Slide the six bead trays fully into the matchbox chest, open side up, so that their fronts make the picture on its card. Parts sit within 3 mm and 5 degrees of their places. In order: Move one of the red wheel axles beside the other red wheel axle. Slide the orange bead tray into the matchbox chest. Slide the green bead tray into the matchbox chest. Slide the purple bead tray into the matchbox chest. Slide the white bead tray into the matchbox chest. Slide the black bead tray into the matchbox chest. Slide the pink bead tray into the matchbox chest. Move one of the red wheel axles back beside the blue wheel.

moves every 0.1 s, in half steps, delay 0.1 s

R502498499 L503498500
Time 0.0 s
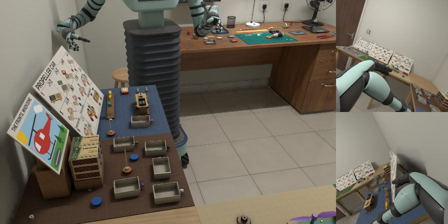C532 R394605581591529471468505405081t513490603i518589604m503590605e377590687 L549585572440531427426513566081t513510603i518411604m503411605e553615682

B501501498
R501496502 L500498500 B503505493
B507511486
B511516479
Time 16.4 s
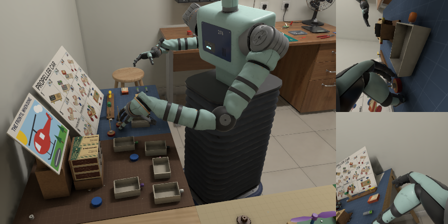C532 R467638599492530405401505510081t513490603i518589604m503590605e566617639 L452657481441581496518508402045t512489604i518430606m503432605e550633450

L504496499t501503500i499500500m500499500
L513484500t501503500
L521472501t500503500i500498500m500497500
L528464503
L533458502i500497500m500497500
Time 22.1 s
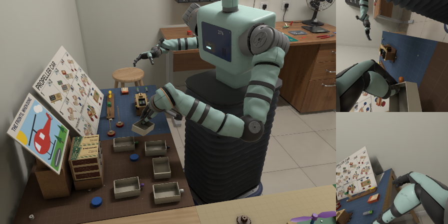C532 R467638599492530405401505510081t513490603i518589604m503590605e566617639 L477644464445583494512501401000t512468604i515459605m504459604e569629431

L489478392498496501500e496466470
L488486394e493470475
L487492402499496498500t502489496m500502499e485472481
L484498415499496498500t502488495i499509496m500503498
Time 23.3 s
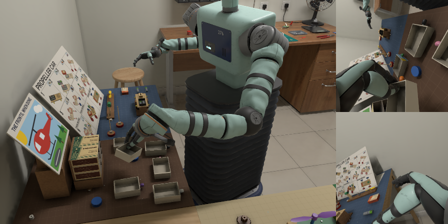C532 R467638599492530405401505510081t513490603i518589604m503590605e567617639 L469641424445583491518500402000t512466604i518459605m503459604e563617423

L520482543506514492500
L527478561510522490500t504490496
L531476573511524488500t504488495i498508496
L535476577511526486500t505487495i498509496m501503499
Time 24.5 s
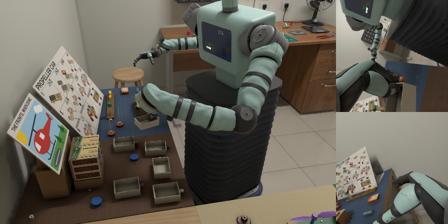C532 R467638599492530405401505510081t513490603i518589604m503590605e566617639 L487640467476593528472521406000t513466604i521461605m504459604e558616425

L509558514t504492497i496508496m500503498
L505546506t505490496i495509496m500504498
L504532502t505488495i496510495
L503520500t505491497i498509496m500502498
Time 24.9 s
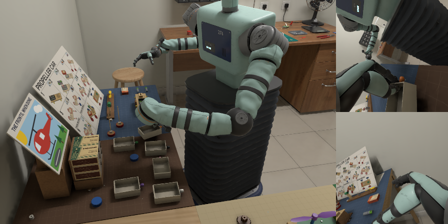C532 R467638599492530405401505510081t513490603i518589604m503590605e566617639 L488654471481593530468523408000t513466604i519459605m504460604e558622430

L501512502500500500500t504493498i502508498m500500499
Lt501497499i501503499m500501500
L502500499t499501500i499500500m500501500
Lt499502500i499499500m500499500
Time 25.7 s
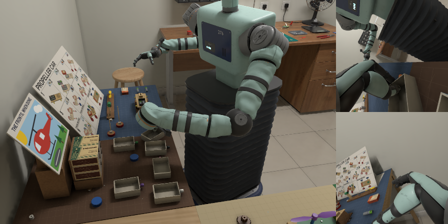C532 R467638599492530405401505510081t513490603i518589604m503590605e566617639 L488657471481594530468523408000t513468603i515456606m504457604e558623431

Lt500512501i502490498m500489500
Lt500512501i502495499m500494501
Lt500512501i502498500m500497501
L502492499t500512502i501500501m500499501
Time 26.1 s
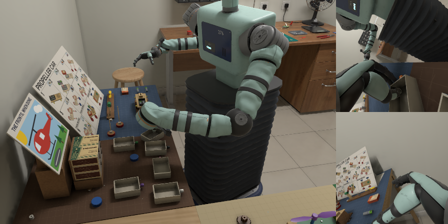C532 R467638599492530405401505510081t513490603i518589604m503590605e566617639 L488657471481594530468523408017t512475603i517446605m504446605e558623431

L502484499t501514501i501497500m500497500
L503472500t501511500i501497500
L503462500t501501500i500495500m500495500
L504454502500492503500t500499500i500493500m500493500e508494491
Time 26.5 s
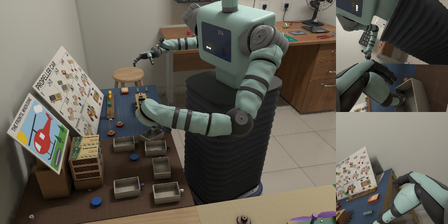C532 R467638599492530405401505510081t513490603i518589604m503590605e566617639 L488653471481594530468523408034t513489604i518443605m504443605e558622430

L506444501497482505500t500498500m500493500e520498486
L508432501494474508500t500504500i500491500m500490500
L508424501494466508500t499500500i500496500m500496500
L510432500494462508500t500505500i500493500m500493500
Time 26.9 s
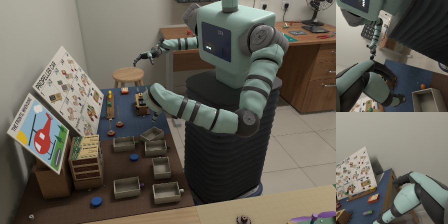C532 R467638599492530405401505510081t513490603i518589604m503590605e566617639 L489640471472594522483518403043t513489604i518434605m504433605e562620426

L510444500492462509500t500501500i500498500m500498500
L507462499490464510500t500507500i500493500m500493500
L507482499491464508500t500511500i500489500m500489500
L507502496491462508500e529520504
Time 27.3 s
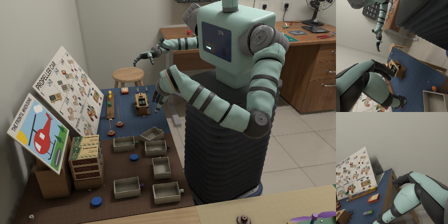C532 R467638599492530405401505510081t513490603i518589604m503590605e566617639 L490629470462592506511510401053t513493604i518428605m503427605e568618421

L507520496489462506500e531530513
L507534496488464504500e531532519
L509542495488468504500e532534523
L511540494490472503500
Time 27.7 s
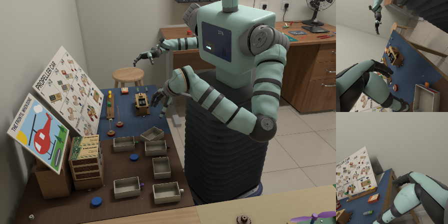C532 R467638599492530405401505510081t513490603i518589604m503590605e566617639 L491635469459590486538503408069t513502604i518420605m503419605e575624424

L511532494493476501500
L507518496496486501500
hold
hold
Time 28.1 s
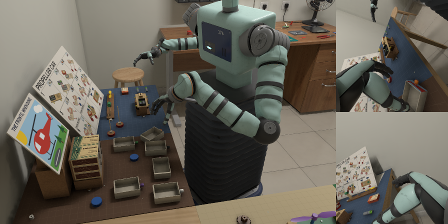C532 R467638599492530405401505510081t513490603i518589604m503590605e566617639 L493642467461589477551500414070t513502604i518420605m503419605e580629427

hold
L496506495503488497500
L491516489506474492500
L491522489508470491500
L492526491508470491500
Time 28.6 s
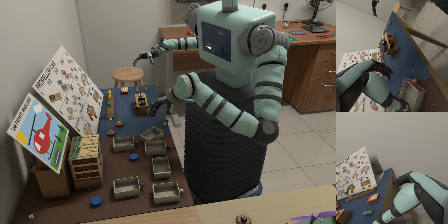C532 R467638599492530405401505510081t513490603i518589604m503590605e566617639 L492644466466591475559500419070t513502604i518420605m503419605e579630429

L495530494506474492500
L499532496503482495500
L502530499502492499500e509520521
L502528499500498500500t500497500i500504500m500503500
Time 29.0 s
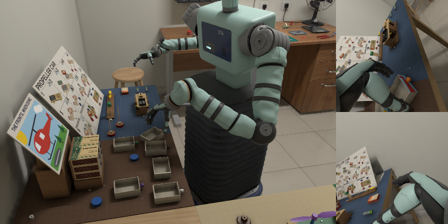C532 R467638599492530405401505510081t513490603i518589604m503590605e566617639 L490650465476594475572500431070t513502604i518420605m503419605e579633433

L502522499t500496500i500503500m500501500
L501512502t500491501i500506501m500503500
L503504500t500496500i500505500m500505500
L503500500t500496500i500505500m500505500
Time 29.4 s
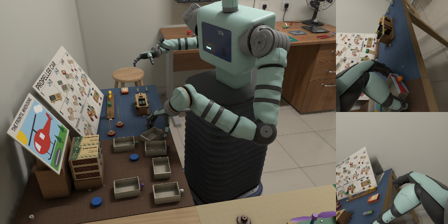C532 R467638599492530405401505510081t513490603i518589604m503590605e566617639 L490656465477594474574500432063t513497605i518424605m504421605e581636435

Lt500497500i500504500m500505501
Lt500496500i500505500m500505500
Li500505500m500505500
Lt500501500i500499500m500505500
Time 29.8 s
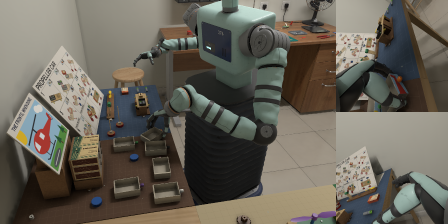C532 R467638599492530405401505510081t513490603i518589604m503590605e566617639 L490657465477594474574500432052t513493605i518429605m504428606e581636435

Li500499500m500505500
Lt500496500i500503500m500501500
Lt501487499i500508499m500501499
Lt501481498i500511499m500503499
Lm500505499
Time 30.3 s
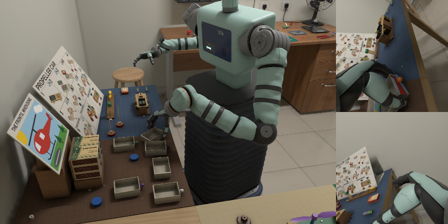C532 R467638599492530405401505510081t513490603i518589604m503590605e566617639 L490657465477594474574500432049t513493605i518431605m504430605e581636435

L503494500t501483498i500512499m500507499
L508480506500506500500
L513466513500516500500t501483498
L515462506500530500500
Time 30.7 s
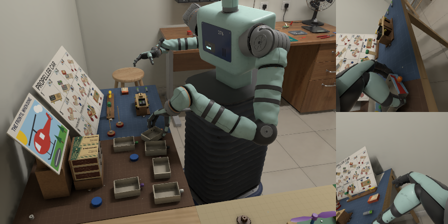C532 R467638599492530405401505510081t513490603i518589604m503590605e566617639 L491655465476594475572500431047t513491604i518432605m504431605e581635435

L514460491500542500500
L496464457502548499500e486450452
L476468424502550499500e475446456
L464470408502542499500e465448464
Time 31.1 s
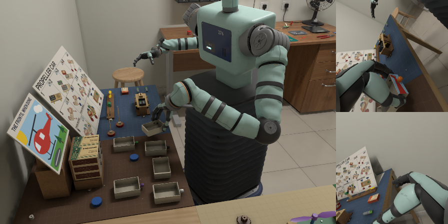C532 R467638599492530405401505510081t513490603i518589604m503590605e566617639 L492647463470594482549499413047t513491605i518432605m504431605e579627426

L457474403500532500500e456454474
L451480403500526500500e447460486
L450484407500522500500
L452486416498512501500
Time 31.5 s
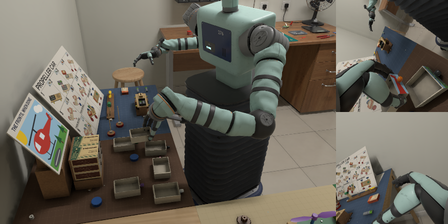C532 R467638599492530405401505510081t513490603i518589604m503590605e566617639 L482643442467594492524500403047t513491605i518432605m504431605e570617420

L455490429498504501500
L457492447
L462494464
L479496481
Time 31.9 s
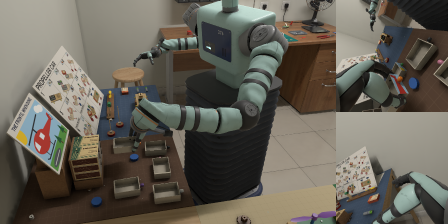C532 R467638599492530405401505510081t513490603i518589604m503590605e567617639 L471641426466594495517501401047t513491605i518432605m504431605e557609421

hold
hold
hold
hold
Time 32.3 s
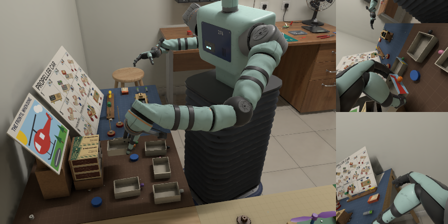C532 R467638599492530405401505510081t513490603i518589604m503590605e567617639 L468640424466594494517500402047t513491605i518432605m504431605e553607421

hold
L490498500
L477498498502498499500
L477498498
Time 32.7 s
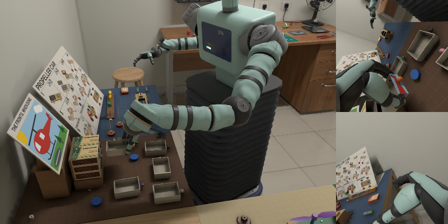C532 R467638599492530405401505510081t513490603i518589604m503590605e567617639 L467641423466594494518500402047t513491605i518432605m504431605e552607422

L483498498
L483496495
L482496497
L490496498
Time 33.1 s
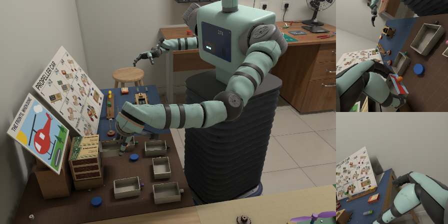C532 R467638599492530405401505510081t513490603i518589604m503590605e567617639 L462641423467594495518501402047t513491605i518432605m504431605e546604424

hold
hold
hold
L489496499
L473496496
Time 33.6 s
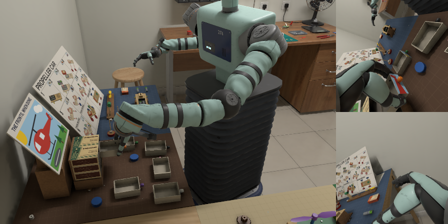C532 R467638599492530405401505510081t513490603i518589604m503590605e567617639 L461641422467594494518501402047t513491605i518432605m504431605e545603425

L467498494
L467498494
L473496496
L485496497t501487499i499509499m500505499
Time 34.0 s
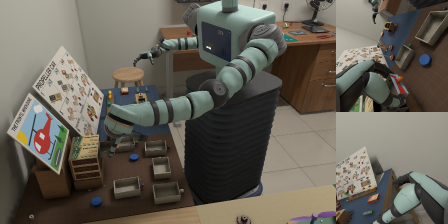C532 R467638599492530405401505510081t513490603i518589604m503590605e567617639 L454641421467594495518501402047t513491605i518432605m504431605e534595431

L493496498t500496500i500503500m500502500
Lt500501500i500499500m500499500
L503496500t500501500i500499500m500498500
Lt500501500i500498500m500498500
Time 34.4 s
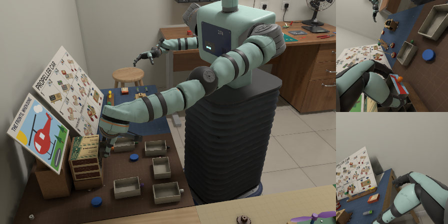C532 R467638599492530405401505510081t513490603i518589604m503590605e567617639 L451641421467594495518501402050t513493605i518431605m504431605e528589436

Lt500502500i500498500m500498500
Lt500505500i500494500m500495500
Lt500504500
Lt500502500i500497500
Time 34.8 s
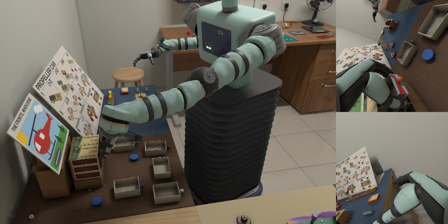C532 R467638599492530405401505510081t513490603i518589604m503590605e567617639 L451641420467594494518501402056t513496605i518428606m503427605e529589436

hold
L506496501
L524498504498500504500
L545498507498500507500
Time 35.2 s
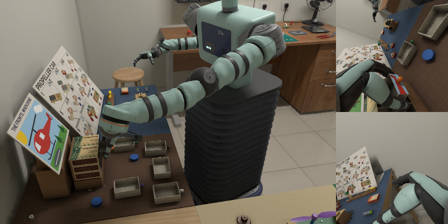C532 R467638599492530405401505510081t513490603i518589604m503590605e567617639 L451641421467594494518501402061t513498605i518425606m503424605e529590435

L559498503499500508500
L557498494499500511500
L542500476499502511500
L524502457499502508500
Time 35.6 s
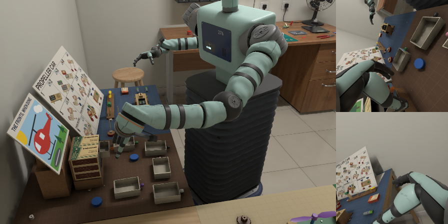C532 R467638599492530405401505510081t513490603i518589604m503590605e567617639 L461641421461592492519499402061t513498605i518425606m503424605e548606424

L508502462
L495498481
L482496491
L474496493
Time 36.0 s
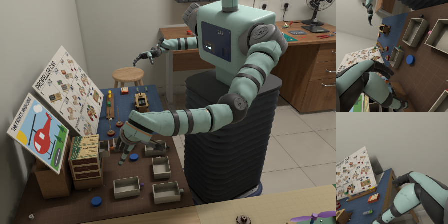C532 R467638599492530405401505510081t513490603i518589604m503590605e566617639 L463642413457590492518500402061t513498605i518425606m503424605e549605423

L471496496
L476496496
L483496498
L489496499
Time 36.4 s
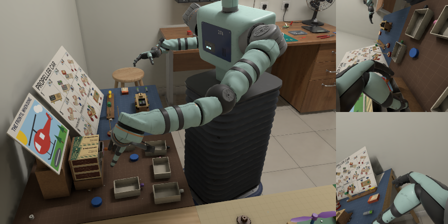C532 R467638599492530405401505510081t513490603i518589604m503590605e567617639 L458642412458590492518500402061t513498605i518425606m503424605e540599427

L496496498
L500496500
L510496502
L523496507500500503500t500502500i500497500m500497500
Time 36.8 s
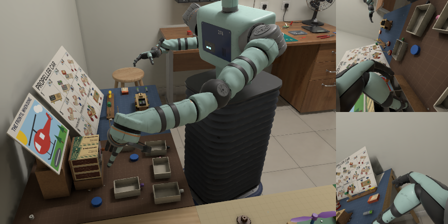C532 R467638599492530405401505510081t513490603i518589604m503590605e567617639 L455642412458590492518500402061t513498605i518425606m504424605e537596429

L535496518t500504500i500495500m500495500
L538494534499500506500t500504500
L536490556499500506500
L532486574501502507500
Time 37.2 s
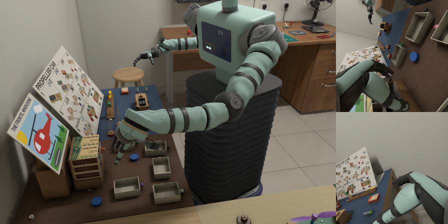C532 R467638599492530405401505510081t513490603i518589604m503590605e567617639 L461641416455589491518499402068t513501605i518420606m504420605e549606424

L527484584501502507500
L524486589501502507500
L522490588500502510500
L521494583500502510500
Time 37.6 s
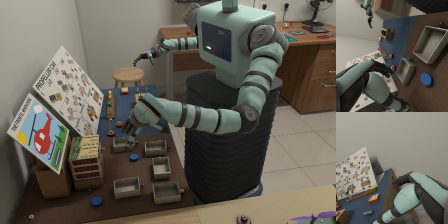C532 R467638599492530405401505510081t513490603i518589604m503590605e567617639 L467638434451586490518499402070t513502605i518420606m504420605e560615423

L518510566500502510500
L512526547500502510500
L507520525
L504506507
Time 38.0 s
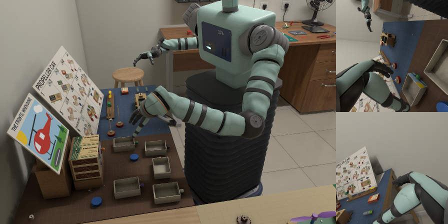C532 R467638599492530405401505510081t513490603i518589604m503590605e566617639 L470641448444582490517499401070t513502605i518420606m504420605e566623426

hold
hold
L496516498
L489538496
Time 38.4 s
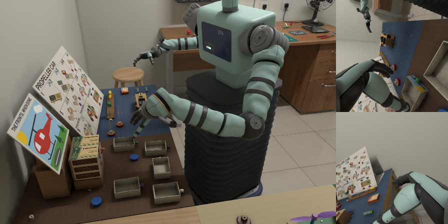C532 R467638599492530405401505510081t513490603i518589604m503590605e566617639 L471642449444582490517500401070t513502605i518420606m504420605e566624427

L487544497
L490542498
L495536497
L499530498t500497500i500502500m500503500
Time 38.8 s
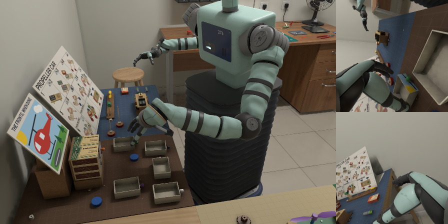C532 R467638599492530405401505510081t513490603i518589604m503590605e566617639 L468651449444582490517500401070t513502605i518420606m504420605e565627430

L502520499i499501500m500501500
L503510500t500492501i499504501m500503500
L503504500t500499500i499500500m500501500
Lt500495500i500503500m500502500
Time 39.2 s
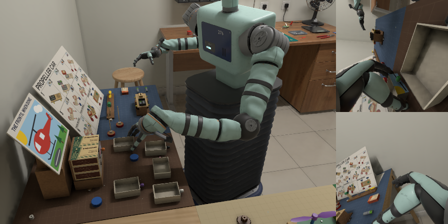C532 R467638599492530405401505510081t513490603i518589604m503590605e566617639 L467657448444582490517500401064t513498605i517421606m504421605e565628432

Lt500501499i500499499
Lt500500499
Lt500494500i500503500m500504500
Lt500495500i500505500m500505500
Lt500495500m500505500
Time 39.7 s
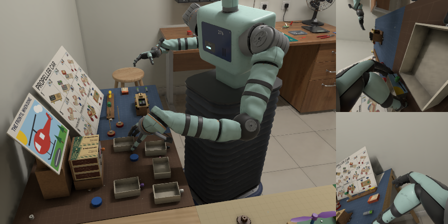C532 R467638599492530405401505510081t513490603i518589604m503590605e566617639 L467657448444582490517500401059t513495604i517423605m504424605e565629432

Lt500496500i500504500m500505500
Lt500496500i500505500m500505500
Lt500501500m500499500
Lt500496500i500501500m500501500
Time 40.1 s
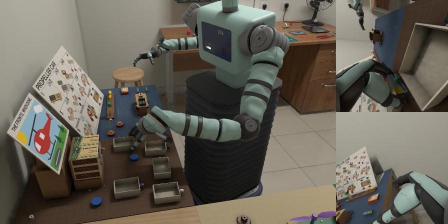C532 R467638599492530405401505510081t513490603i518589604m503590605e566617639 L467657448444582490517500401050t513491604i517429605m504429605e565629432

Lt500489499i500504500m500503499
Lt501482498i500508500m500506499
L502494499t501483498i500510499
L502480499t501483498i500512499m500507499
L502460499
